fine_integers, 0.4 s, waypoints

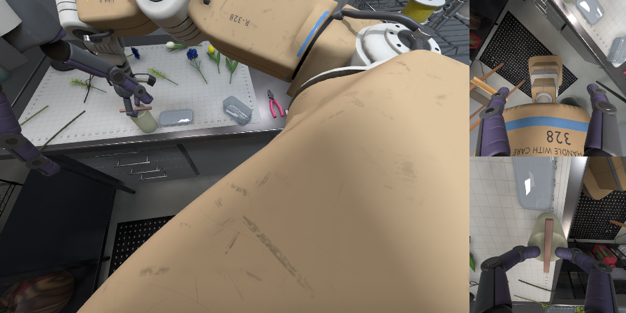R 570 -151 100, 14 15 -98, -71 70 1, 21, tips 0 -19 130, 0 18 130. L 281 -41 355, 0 0 -100, 0 -100 0, 126, tips 0 75 146, 0 -74 147. Camera 56 -50 532, 26 -35 -90, -79 -61 0
56993,-15126,9994,-11347,27209,1288,2089,0,-1906,12983,0,1843,13046,28129,-4121,35514,-31402,22,26,12610,0,7457,14601,0,-7407,14654

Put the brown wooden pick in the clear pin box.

56978,-15160,9669,-11284,27084,1233,2090,0,-1929,12920,0,1897,13021,28086,-4157,35608,-31412,18,10,12610,0,7458,14601,0,-7407,14654
